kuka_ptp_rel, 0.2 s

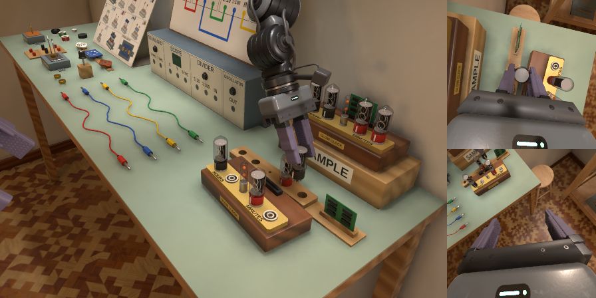R joints 15 38 -43 124 -57 -38 -122, 358 -27 1132, 26 59 -76, 90 -43 -2, 94. L joints 7 75 -58 103 -9 -26 -94, 385 439 985, 49 0 -87, 0 -100 0, 29. Torso joints 698. Base. Camera 776 -32 1381, -68 50 -54, 59 81 0

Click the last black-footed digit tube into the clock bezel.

R: PTP_REL {A1 0.02, A2 -0.12, A3 -0.05, A4 -0.09, A5 0.06, A6 -0.05, A7 -0.07}
L: PTP_REL {A1 -3.26, A2 1.53, A3 -1.94, A4 5.47, A5 5.54, A6 -3.04, A7 -2.56}
L: GRIP(0.0)
